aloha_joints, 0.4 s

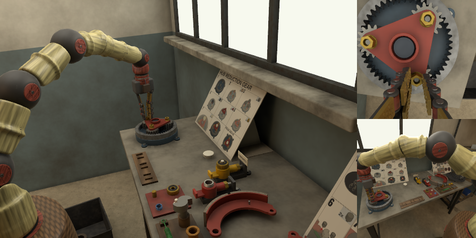R joints -24 42 16 55 0 67 125, 727 319 898, 0 0 -100, -98 19 0, 18. Torso joints 121. Camera 21 -829 1432, 57 73 -39, 76 -64 -8
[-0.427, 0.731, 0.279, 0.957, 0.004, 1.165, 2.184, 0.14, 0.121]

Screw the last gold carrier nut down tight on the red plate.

[-0.428, 0.734, 0.277, 0.954, 0.004, 1.169, 2.894, 0.25, 0.121]
